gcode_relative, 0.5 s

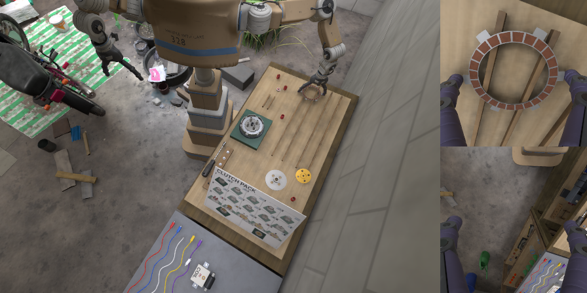R 340 -227 1274, 0 0 -100, 0 100 0, 126, tips 0 -74 146, 0 74 147. L -24 656 871, 0 0 -100, 0 100 0, 126, tips 0 72 146, 0 -74 146. Base. Camera 861 304 1961, -37 -11 -92, -19 98 -4

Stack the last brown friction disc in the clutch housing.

T2 G91 G1 X0.0 Y0.0 Z0.0 A0.0 B0.0 C0.0 S110.5
T2 M100 (thumb) 0.0 -6.8 2.4
T2 M100 (index) 0.0 10.9 3.1
